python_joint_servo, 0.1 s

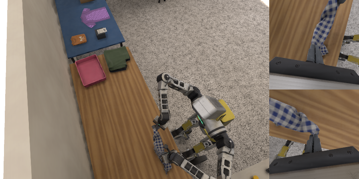R joints 127 28 -116 112 -74 71 45, 414 -89 978, 20 -2 -98, 51 -85 12, 2. L joints 109 51 -97 108 -71 64 -32, 458 117 1005, 20 -46 -87, -98 -9 -19, 2. Torso joints 346. Base. Camera 682 345 2393, -13 -51 -85, -94 33 -5
right.servo_j([2.215, 0.484, -2.021, 1.956, -1.284, 1.245, 0.777])
right.gripper.move(0.002)
left.servo_j([1.897, 0.892, -1.692, 1.888, -1.247, 1.116, -0.557])
left.gripper.move(0.002)
torso.move(0.346)
base.move(0.000, 0.000, 0.000)

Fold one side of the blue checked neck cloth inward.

right.servo_j([2.262, 0.544, -1.977, 1.976, -1.279, 1.284, 0.625])
right.gripper.move(0.000)
left.servo_j([1.940, 0.927, -1.662, 1.942, -1.241, 1.147, -0.546])
left.gripper.move(0.000)
